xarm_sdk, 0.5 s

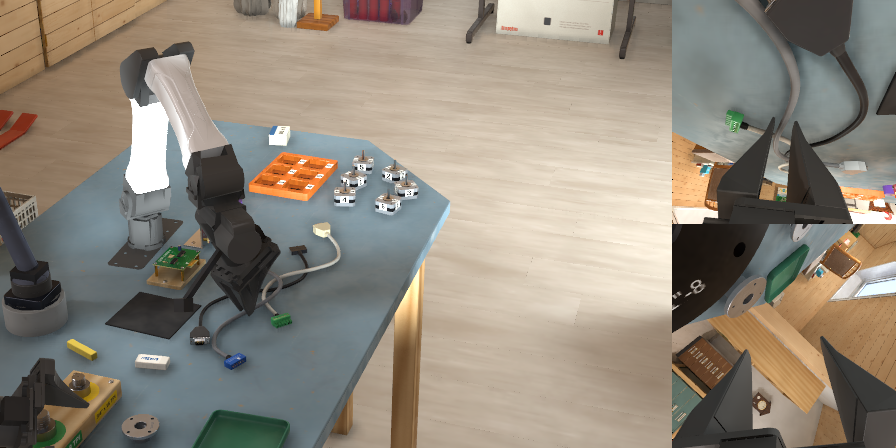R 286 -377 111, 75 58 -32, -33 75 58, 75. L 325 102 19, 27 37 -89, -85 53 -4, 20. Camera 866 -1305 943, -23 86 -46, 96 26 0
right.set_servo_cartesian([285.5, -376.5, 111.4, 119.2, 48.3, 150.4])
right.set_gripper_position(850)
left.set_servo_cartesian([324.7, 101.8, 19.4, -177.2, 27.0, -120.6])
left.set_gripper_position(227)

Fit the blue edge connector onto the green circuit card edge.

left.set_servo_cartesian([324.7, 101.9, 14.2, -177.0, 26.9, -120.3])
left.set_gripper_position(0)
